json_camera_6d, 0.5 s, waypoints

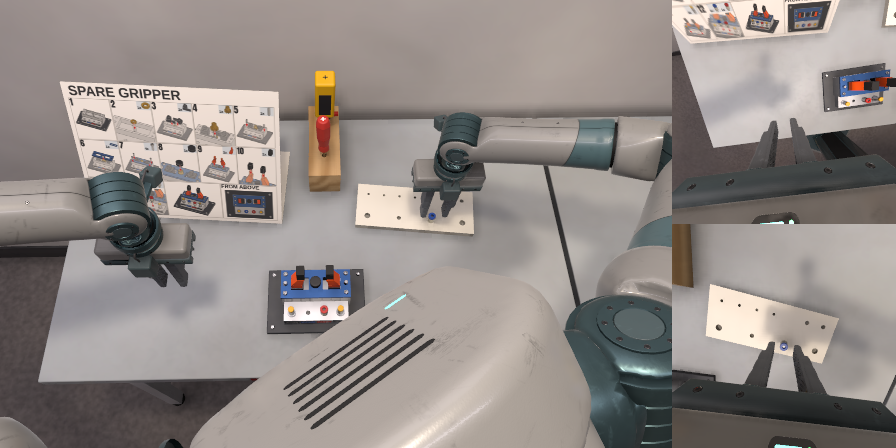R 210 -30 1123, -1 44 90, 100 -1 2, 34. L -277 92 893, -1 44 90, 100 -2 2, 23. Base. Camera 1053, 1 -44 -90
{"right": {"position": [0.210, -0.030, 1.123], "rotation": [-0.022, -0.897, 0.442, 1.000, -0.014, 0.021], "gripper": 0.034}, "left": {"position": [-0.277, 0.092, 0.893], "rotation": [-0.023, -0.898, 0.440, 1.000, -0.016, 0.018], "gripper": 0.023}, "base": [0.000, 0.000, 0.000]}

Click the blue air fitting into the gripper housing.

{"right": {"position": [0.209, -0.018, 1.145], "rotation": [-0.021, -0.896, 0.443, 1.000, -0.014, 0.020], "gripper": 0.034}, "left": {"position": [-0.277, 0.092, 0.893], "rotation": [-0.022, -0.898, 0.439, 1.000, -0.016, 0.018], "gripper": 0.023}, "base": [0.000, 0.000, 0.000]}
